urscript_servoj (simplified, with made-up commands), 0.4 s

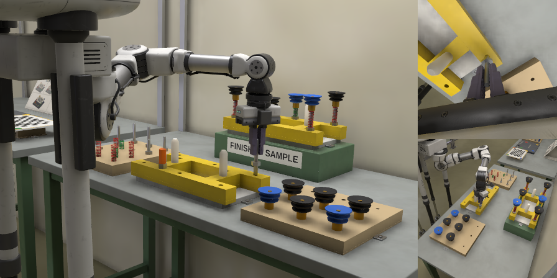R joints -40 105 85 109 74 89 43, 684 -130 91, 0 0 -100, 92 -40 0, 9. Torso joints 617. Base. Camera -397 -976 407, 71 67 -21, 69 -72 2
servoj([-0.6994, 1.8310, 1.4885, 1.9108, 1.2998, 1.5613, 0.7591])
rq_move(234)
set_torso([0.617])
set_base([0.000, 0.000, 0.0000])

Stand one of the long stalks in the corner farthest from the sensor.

servoj([-0.6980, 1.8027, 1.5296, 1.9274, 1.3401, 1.5294, 0.7506])
rq_move(255)
set_base([0.000, 0.000, 0.0002])
